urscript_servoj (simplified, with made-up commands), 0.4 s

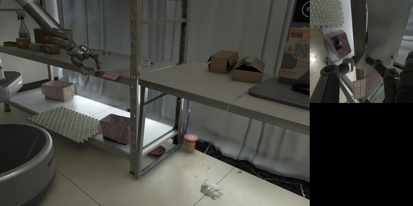R joints -93 29 -83 140 -57 -49 80, 527 233 598, 54 45 -71, 54 45 71, 19, tips 0 -20 176, 30 122 160, 0 22 179, -30 120 160. Torso joints 328. Camera 614 -1237 957, 17 92 -36, 99 -16 3
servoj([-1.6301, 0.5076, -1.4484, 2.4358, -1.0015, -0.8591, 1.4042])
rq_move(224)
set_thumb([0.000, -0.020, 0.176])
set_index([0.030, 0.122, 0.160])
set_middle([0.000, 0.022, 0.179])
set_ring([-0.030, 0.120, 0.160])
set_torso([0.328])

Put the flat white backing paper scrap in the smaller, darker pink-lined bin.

servoj([-1.6433, 0.4984, -1.4628, 2.4304, -1.0275, -0.8486, 1.4200])
rq_move(236)
set_thumb([0.000, -0.013, 0.176])
set_index([0.030, 0.125, 0.157])
set_middle([0.000, 0.022, 0.178])
set_ring([-0.030, 0.124, 0.157])
